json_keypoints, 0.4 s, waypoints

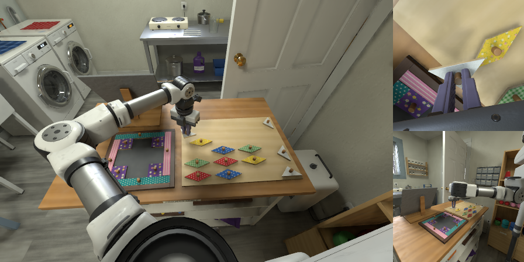R 730 -117 889, 0 -1 -100, -67 -75 1, 11. Base. Camera 246 -22 1429, 65 -19 -74, -28 -96 0
{"arm": {"points": [730.4, -116.3, 1009.2, 740.4, -105.5, 889.1, 719.5, -128.8, 889.3]}, "base": [0.0, 0.0, 0.000]}

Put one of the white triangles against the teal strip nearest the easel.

{"arm": {"points": [766.4, 28.3, 1010.5, 769.8, 37.4, 890.5, 763.0, 18.4, 890.6]}}
